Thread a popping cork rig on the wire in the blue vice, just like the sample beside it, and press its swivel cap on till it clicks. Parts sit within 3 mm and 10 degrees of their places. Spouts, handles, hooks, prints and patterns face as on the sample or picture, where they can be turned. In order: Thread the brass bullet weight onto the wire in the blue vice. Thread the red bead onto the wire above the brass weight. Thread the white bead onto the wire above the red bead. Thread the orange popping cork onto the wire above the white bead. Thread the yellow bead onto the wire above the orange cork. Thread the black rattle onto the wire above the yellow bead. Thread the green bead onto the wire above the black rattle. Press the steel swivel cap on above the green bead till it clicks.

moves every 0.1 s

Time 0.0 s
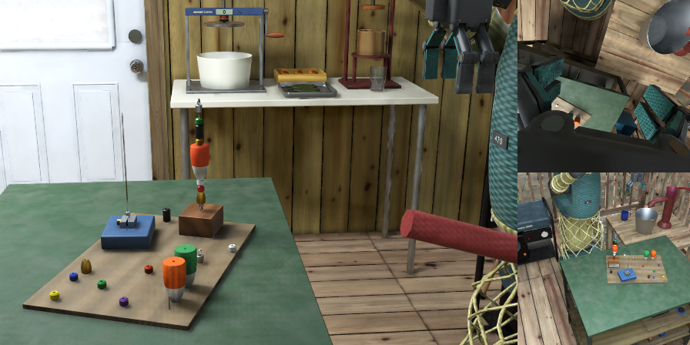C517 R574543493500600500513499401112e549479611

hold
hold
R499500500500501500500
R496501499500503501500
R493502498499505501500e499501500
R491503498499507501500e497503501
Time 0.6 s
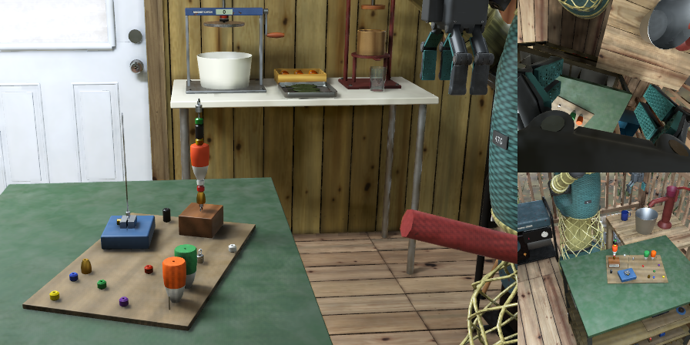C517 R572544493499600499507499400112e549479611

R489503498499509502500e498503501
R487503498499511502500e498502501
R484504497498513503500e498503501
R481505497498515503500e497503502
R479506497498516503500e497504502
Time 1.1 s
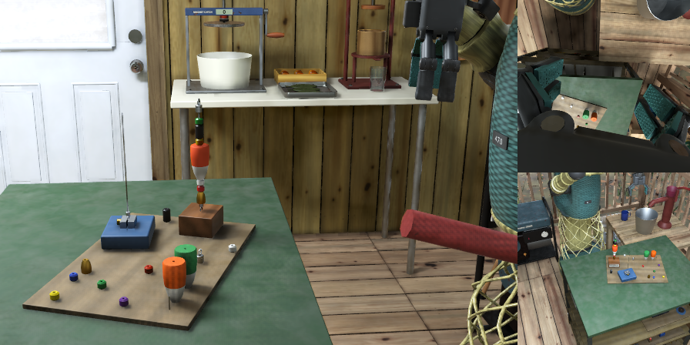C517 R563546491494600497483496402112e547481611

R477506497497518503500e497504502
R475508497497520504500e496504502
R472507498496521504500e496504502
R470508498496522504500e496505503
R469509499495523505500e496505502
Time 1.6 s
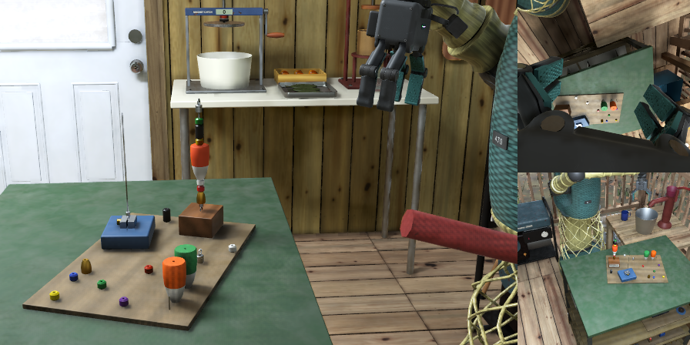C517 R548551490486599494446488416112e545484612

R468509499495524505500e496505502
R467509499494525505500e496505502
R465509500493526505500e495506502
R464509501493527505500e495506503
R462510503492527505500e495507503
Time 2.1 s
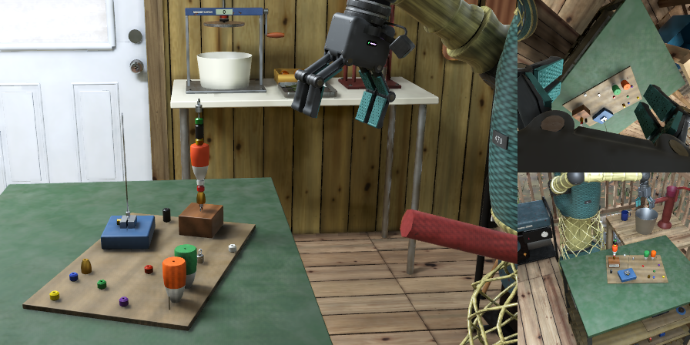C517 R528556490474596493415474454112e542487613

R462509503492527506500e495507503
R462509504491528506500e495506503
R462510505490528506500e496506503
R461510506490527506500e496507503
R461509507490527506500e495507503
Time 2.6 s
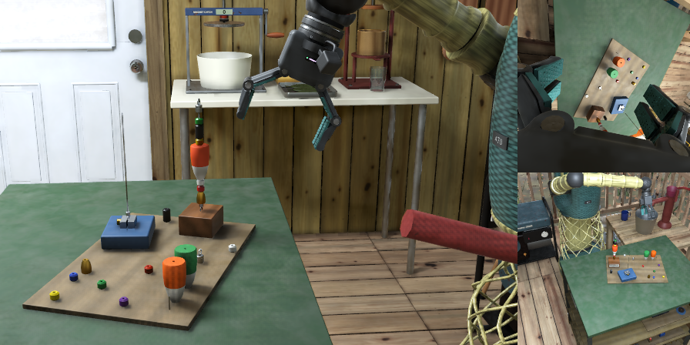C517 R507561493461592493408462509112e540491615

R462509508489526506500e495506504
R463509509488526506500e495507504
R463509510488525507500e496507504
R464508510488524507500e496506503
R465508510488523506500e496506503
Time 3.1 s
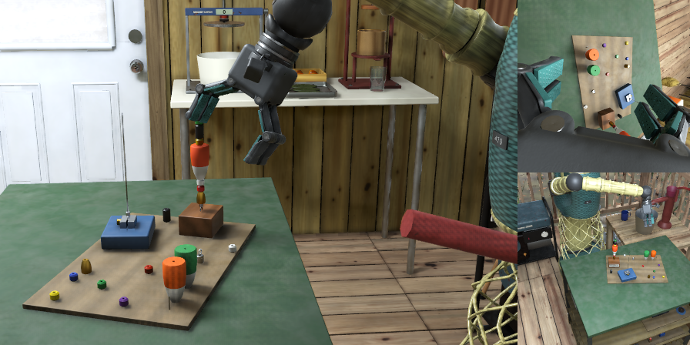C517 R486567498448586495429460558112e537495617

R467507510488522506500e496506503
R469507511488521507500e496506503
R470506511488520507500
R472507511488519506500
R474506511488517506500
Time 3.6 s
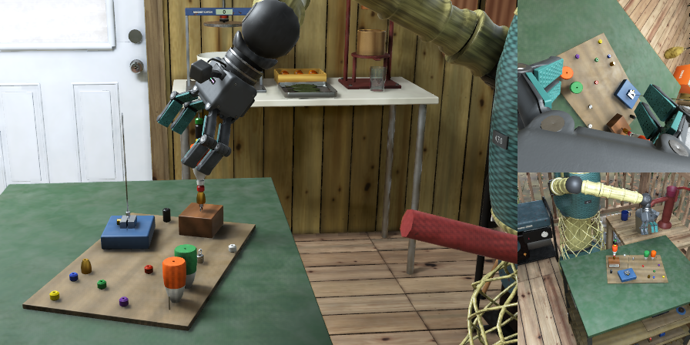C517 R469571504438579499462472588112e535499618

R475505511489516506500
R477505511490515505500
R479505510490513505500
R481504509491511505500
R483504509492510505500
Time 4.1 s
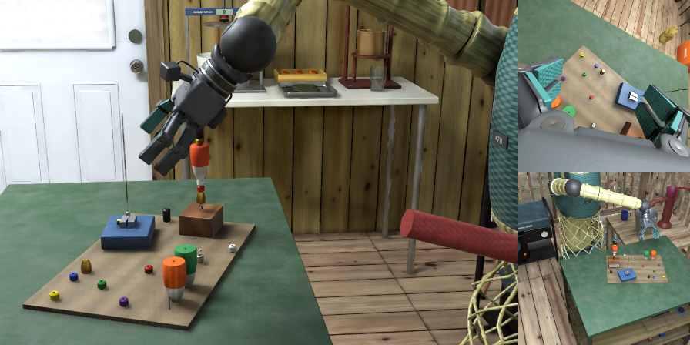C517 R457573510431573501488487598112e533502620

R486503507493509504500e500501500
R488502506493508503500
R490501505494507503500
R491502505496506503500
R492502504497504502500
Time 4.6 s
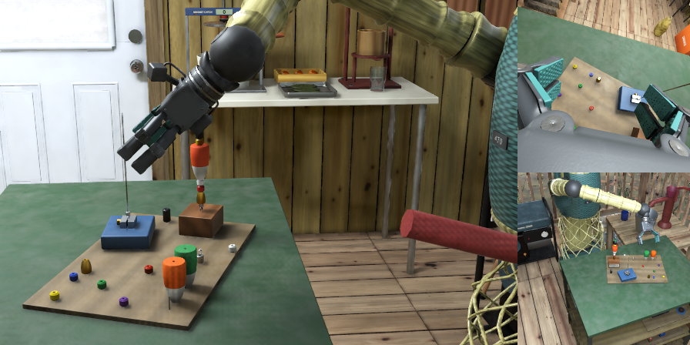C517 R451575513428569503502498600112e532504620

R495501502497503501500
hold
hold
R500500500
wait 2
R495508500500500501490
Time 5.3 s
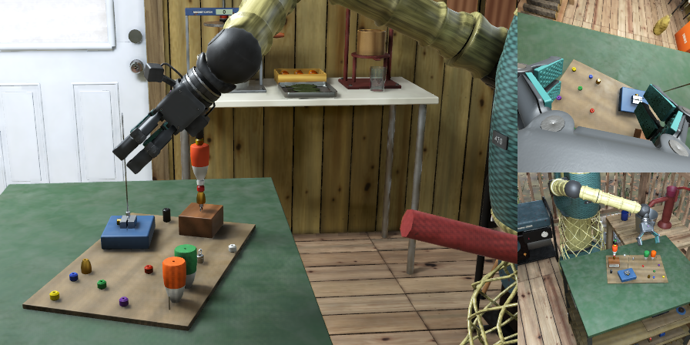C517 R450575514427569503504500600112e532504621

R491516501500500502481
R489520501500501502500
R488520501500501502481
R485524501500500503500
R480532501500500504475
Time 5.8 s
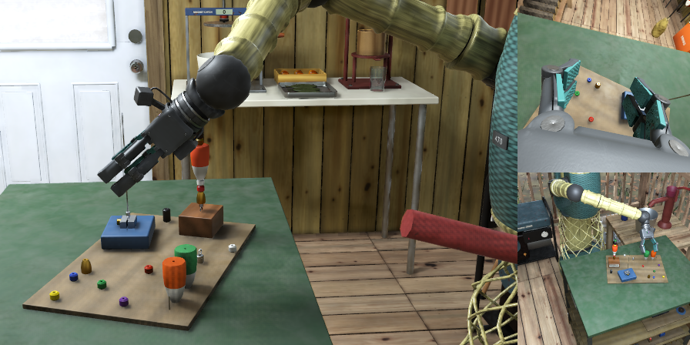C517 R443586514425566504505500600078e529511618

R476539502500500504500
R474542502500500504473
R474541503500499504500
R476539503500499504485
R481531503500499503500
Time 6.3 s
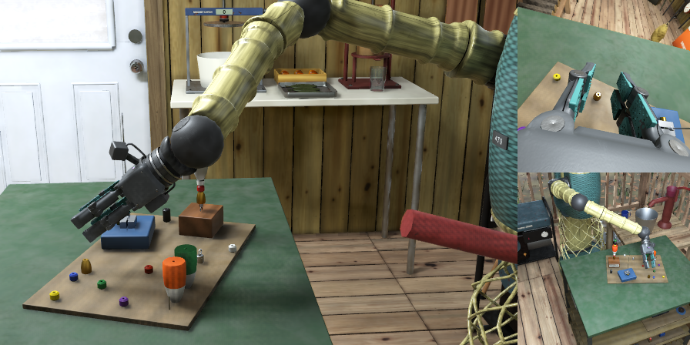C517 R429608516420560504505500600031e525527612

R488521501500499502500
R494508500500500502500
hold
hold
R500500501
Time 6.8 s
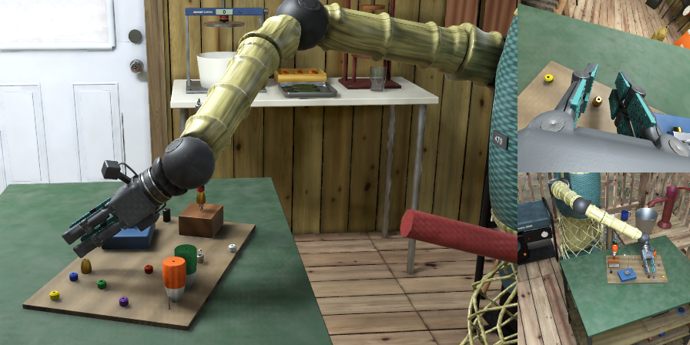C517 R426613516419558504505500600031e524532611

hold
hold
R500509501500500500496
R500518502
R499521501
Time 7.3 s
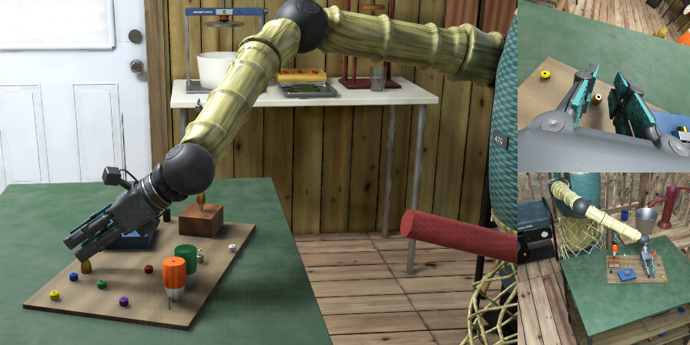C517 R426618517419558504505500600027e524534611

R500517500
R501509500
hold
hold
R500500500500500500485
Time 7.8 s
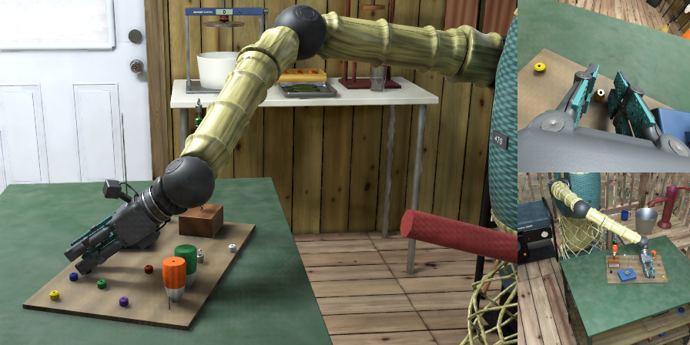C517 R426622517419558504505500600027e523537610

hold
hold
hold
hold
hold
R501488500
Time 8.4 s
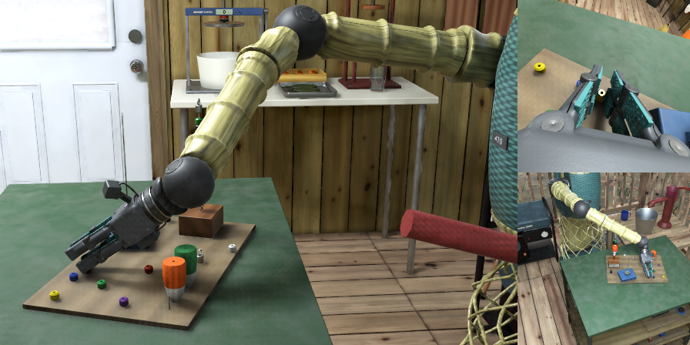C517 R426622517419558504505500600016e523537610

R501476502
R503462509500504500500
R505455515500508500500e506469508
R505450518500510500500e507467508
R505450520500510499500e507468509
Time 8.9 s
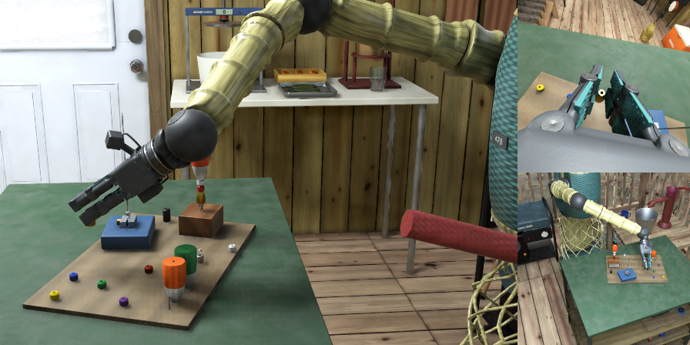C517 R428599523420558512515500599016e526524614

R505449522500511499500e508469509
R506450522500511500500
R506450521501511500500
R506450522501511500500
R506451523500512500500
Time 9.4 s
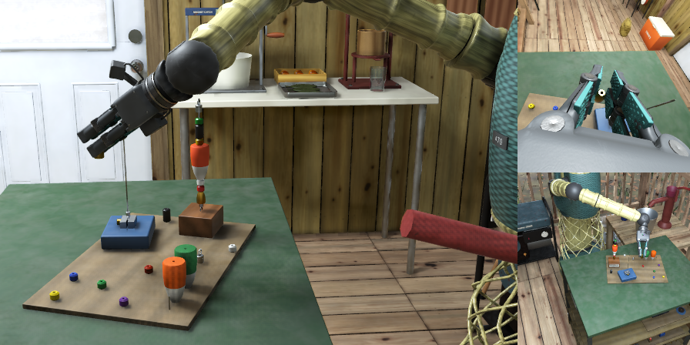C517 R431572535424559528534500594016e530508620

R506454522500512500500
R505464519501510500500
R504474517501508500500
R505481521500508500500
R507484526500508500500
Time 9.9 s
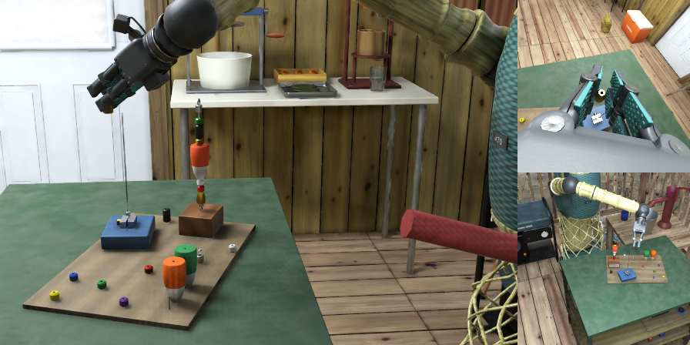C517 R434556547430559540550500587016e534498624

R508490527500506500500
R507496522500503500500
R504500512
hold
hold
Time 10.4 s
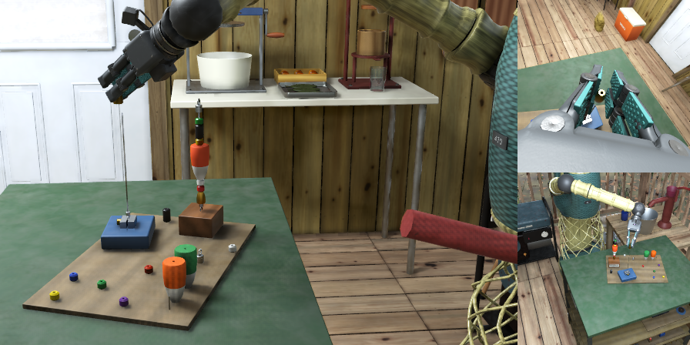C517 R436555554431559543553500585016e535495630

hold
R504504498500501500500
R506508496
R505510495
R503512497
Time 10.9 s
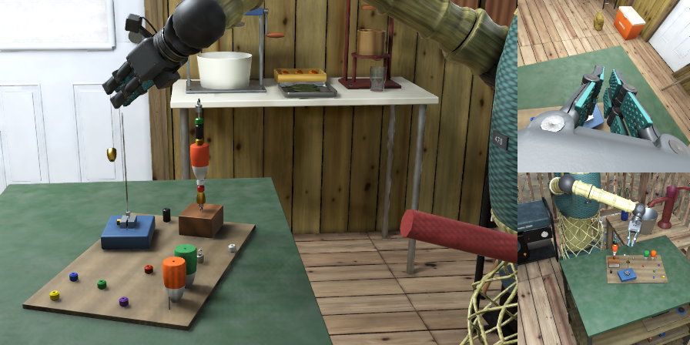C517 R438558553432559544554500584012e535496629

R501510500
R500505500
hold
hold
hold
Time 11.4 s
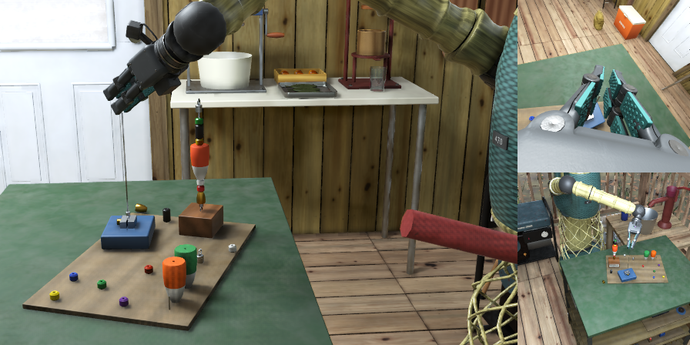C517 R438560553432559544554500584012e534497629

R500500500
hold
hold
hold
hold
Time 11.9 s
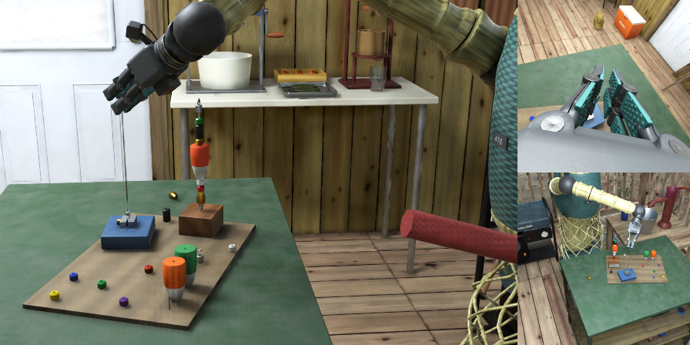C517 R438560553432559544554500584012e534497629

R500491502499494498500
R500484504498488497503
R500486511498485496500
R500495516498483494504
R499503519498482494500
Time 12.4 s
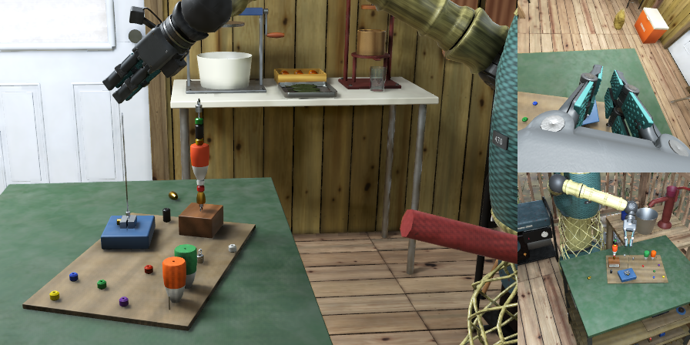C517 R438556558428565524532500595016e536494644

R500508522498482494500
R501511522498482493500
R501512521499482493500
R501512519499483494500
R501512518499483493503
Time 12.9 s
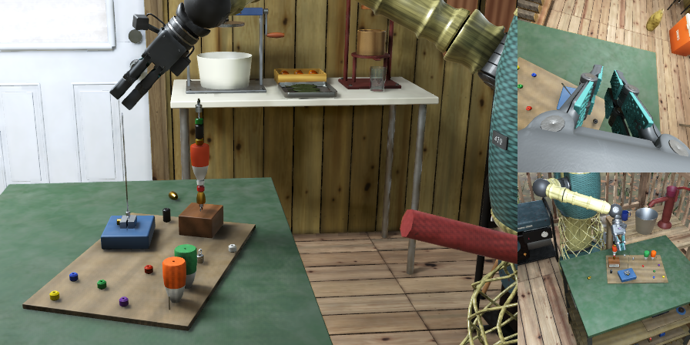C517 R438562569432573499499500600016e538499669

R501513517500482493500
R501515517501482493504
R502515515501482494500
R502515514501483494505
R503517514502483494500
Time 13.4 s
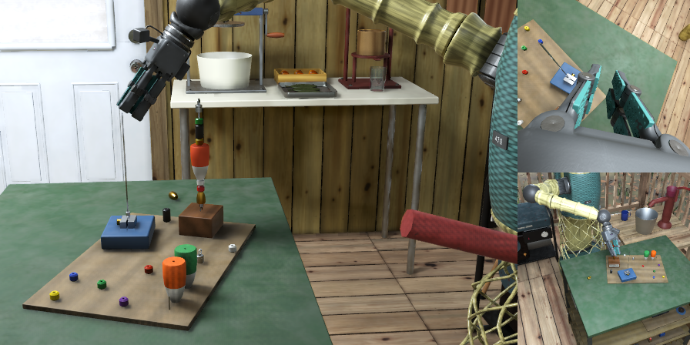C517 R439570578445581480466500594021e540508685

R502517513503482494500
R502516512503482494500
R503516511503483494500
R504517511503483494500
R504517511504482495503
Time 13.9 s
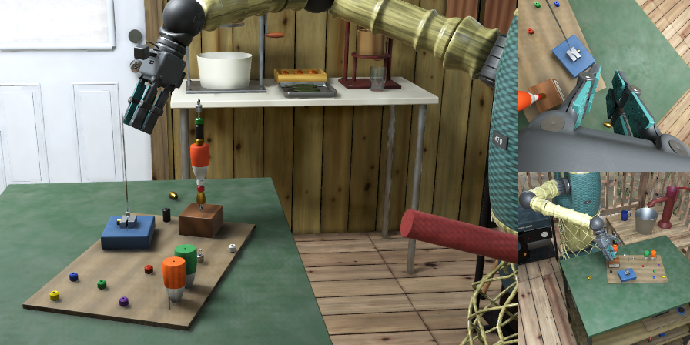C517 R441579585463588469437500577021e539518693

R504518512505482495500
R504517512504482495500
R504517511505483496500
R505517511505483496500
R505517511505482496500
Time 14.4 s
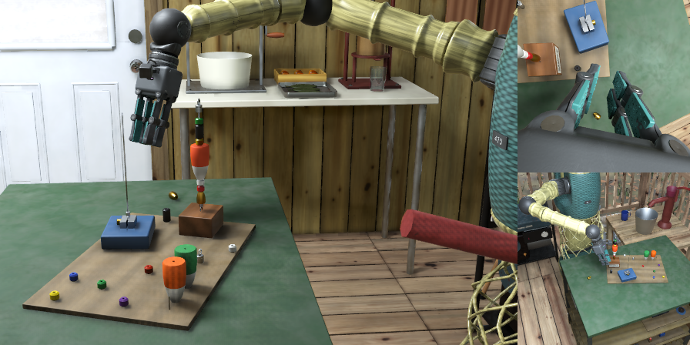C517 R443589591481593468415500552024e538526695

R505517512506482497500
R505518512506483498503
R506517511506483498500
R506517512506483498500
R506517512507482498500
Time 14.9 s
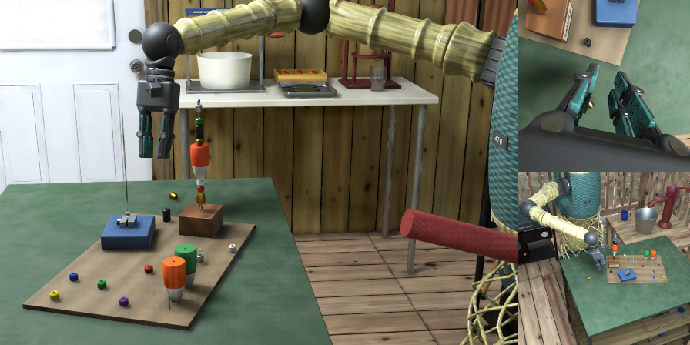C517 R446599598494596474402500521027e536532695

R507518512507482499500
R507517512507483499500
R507517513507483499500
R506517513506483500503e499508501
R507518513506482501500e500508503
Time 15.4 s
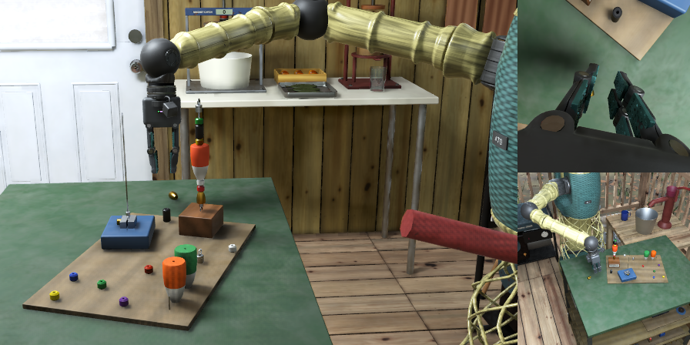C517 R449609605502599486401500487030e535535695

R507517513506482501500e500507503
R507516513507483501500e501504503
R507517514507483502500e502502504
R507518515506483502500
R507516514505484502500
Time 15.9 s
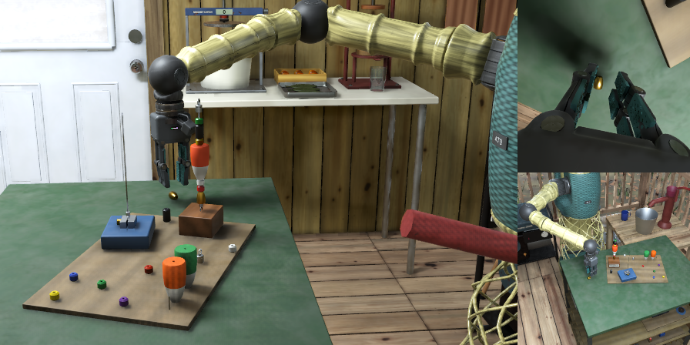C517 R453618613501600498410500456030e536538697

R504509508503490502500
R502503502
hold
hold
R500509498500499500500
